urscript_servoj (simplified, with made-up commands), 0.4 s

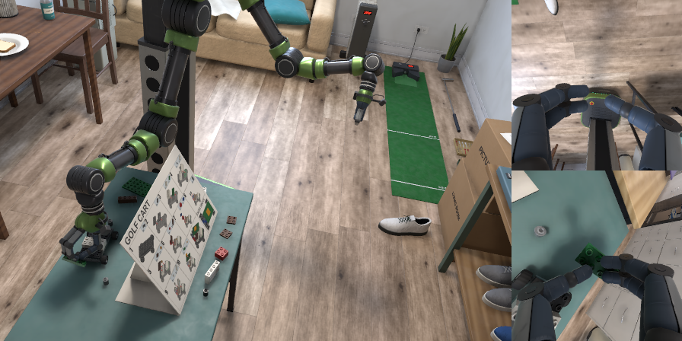R joints 93 23 80 11 -96 14, 76 -852 90, -2 -70 -71, -32 -67 67, 11, tips 0 -14 130, 12 13 131, -12 13 131. L joints 0 33 77 41 -104 105, 658 153 160, 0 0 -100, 5 -100 0, 20, tips 0 19 129, 12 -18 131, -12 -18 131. Torso joints 612. Base. Camera 747 -1443 1142, -22 73 -64, 92 37 10
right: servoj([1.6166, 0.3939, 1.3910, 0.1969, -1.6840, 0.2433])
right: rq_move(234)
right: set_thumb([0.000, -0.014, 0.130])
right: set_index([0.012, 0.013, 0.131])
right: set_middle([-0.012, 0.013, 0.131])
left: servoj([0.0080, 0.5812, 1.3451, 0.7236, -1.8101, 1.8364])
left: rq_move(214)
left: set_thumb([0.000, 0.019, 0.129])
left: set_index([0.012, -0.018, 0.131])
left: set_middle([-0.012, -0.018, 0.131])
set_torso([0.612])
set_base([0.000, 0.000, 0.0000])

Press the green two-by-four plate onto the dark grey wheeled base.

right: servoj([1.6130, 0.3178, 1.5055, -0.3734, -1.6745, -0.5340])
right: rq_move(255)
right: set_thumb([0.000, -0.009, 0.126])
right: set_index([0.012, 0.009, 0.129])
right: set_middle([-0.012, 0.009, 0.129])
left: rq_move(213)
